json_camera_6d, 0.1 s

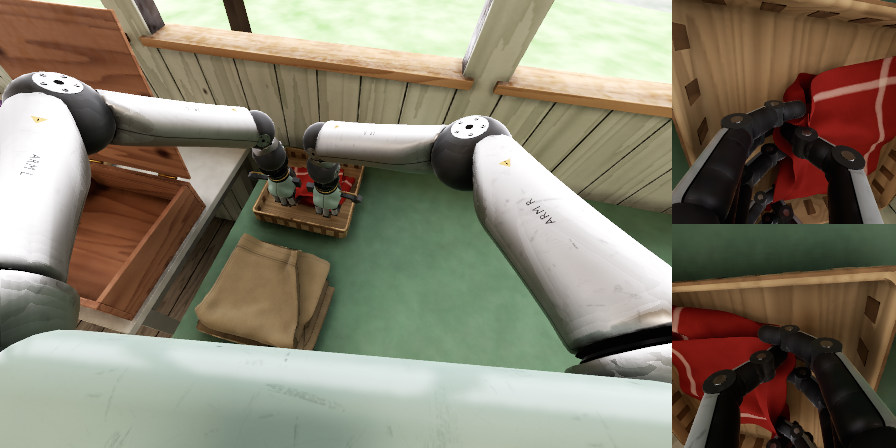R -17 -49 815, 5 35 93, -25 91 -33, 0, tips 0 -6 142, 23 -13 140, 0 11 149, -23 -2 144. L -142 -83 830, 6 35 94, 24 -92 32, 0, tips 0 5 142, 23 10 140, 0 -10 149, -23 6 143. Base. Head 5 57. Camera 701, 0 -54 -84
{"right": {"position": [-0.017, -0.049, 0.815], "rotation": [0.968, 0.212, -0.135, -0.246, 0.912, -0.330], "gripper": 0.000, "thumb": [0.000, -0.006, 0.142], "index": [0.023, -0.013, 0.140], "middle": [0.000, 0.011, 0.149], "ring": [-0.023, -0.002, 0.144]}, "left": {"position": [-0.142, -0.083, 0.830], "rotation": [-0.968, -0.207, 0.142, 0.243, -0.915, 0.322], "gripper": 0.000, "thumb": [0.000, 0.005, 0.142], "index": [0.023, 0.010, 0.140], "middle": [0.000, -0.010, 0.149], "ring": [-0.023, 0.006, 0.143]}, "base": [0.000, 0.000, 0.000], "head": [0.079, 1.000]}

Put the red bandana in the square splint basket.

{"right": {"position": [-0.016, -0.050, 0.813], "rotation": [0.967, 0.213, -0.136, -0.247, 0.912, -0.328], "gripper": 0.011, "thumb": [0.000, -0.023, 0.145], "index": [0.023, 0.017, 0.147], "middle": [0.000, 0.022, 0.147], "ring": [-0.023, 0.022, 0.147]}, "left": {"position": [-0.143, -0.085, 0.827], "rotation": [-0.966, -0.218, 0.141, 0.253, -0.912, 0.324], "gripper": 0.012, "thumb": [0.000, 0.023, 0.145], "index": [0.023, -0.022, 0.146], "middle": [0.000, -0.023, 0.147], "ring": [-0.023, -0.016, 0.146]}, "base": [0.000, 0.000, 0.000], "head": [0.078, 0.998]}
